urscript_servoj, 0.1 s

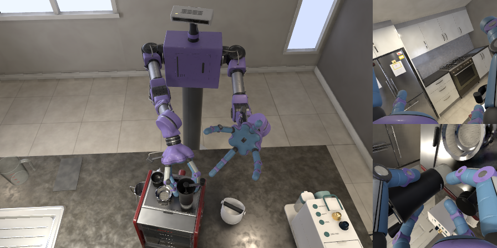R joints 83 -16 38 29 -86 -106, 933 9 1301, 69 28 -66, -65 63 -42, 70, tips 0 -49 178, 41 0 176, 0 41 176, -51 3 178. L joints 65 4 69 -127 42 -125, 915 166 1528, 80 -49 35, -59 -75 30, 195, tips 0 110 179, 146 0 157, 0 -110 179, -146 0 157. Camera 1465 50 2289, -66 -4 -75, -6 100 0
servoj([1.4432, -0.2749, 0.6582, 0.5017, -1.5033, -1.8454]) # right
rq_move(163) # right
set_thumb([0.000, -0.049, 0.178]) # right
set_index([0.041, 0.000, 0.176]) # right
set_middle([0.000, 0.041, 0.176]) # right
set_ring([-0.051, 0.003, 0.178]) # right
servoj([1.1276, 0.0729, 1.1986, -2.2162, 0.7387, -2.1881]) # left
rq_move(0) # left
set_thumb([0.000, 0.110, 0.179]) # left
set_index([0.146, 0.000, 0.157]) # left
set_middle([0.000, -0.110, 0.179]) # left
set_ring([-0.146, 0.000, 0.157]) # left

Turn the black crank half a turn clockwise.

servoj([1.4478, -0.2728, 0.6467, 0.5022, -1.4976, -1.8493]) # right
rq_move(187) # right
set_thumb([0.000, -0.042, 0.177]) # right
set_index([0.038, 0.000, 0.176]) # right
set_middle([0.000, 0.038, 0.176]) # right
set_ring([-0.038, -0.001, 0.175]) # right
servoj([1.1331, 0.0586, 1.1842, -2.2273, 0.7223, -2.1881]) # left
set_index([0.146, 0.000, 0.158]) # left
set_ring([-0.146, 0.000, 0.158]) # left
